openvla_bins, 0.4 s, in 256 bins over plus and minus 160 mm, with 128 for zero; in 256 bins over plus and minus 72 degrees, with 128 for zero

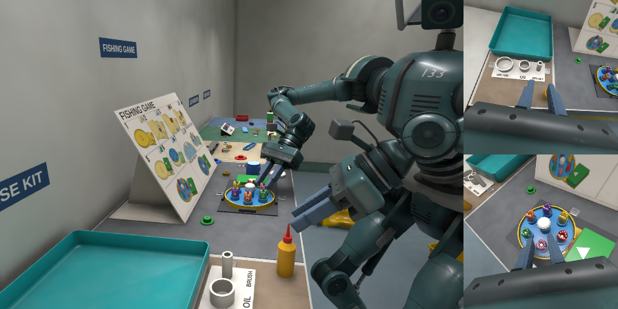R 91 79 846, -56 79 -23, -64 -24 72, 26. L 108 100 476, -72 58 37, 25 -28 93, 26. Base. Camera 374, 1 -95 -30

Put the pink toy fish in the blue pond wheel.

83 85 153 128 119 126 61 128 128 128 128 128 128 61 128 128 128
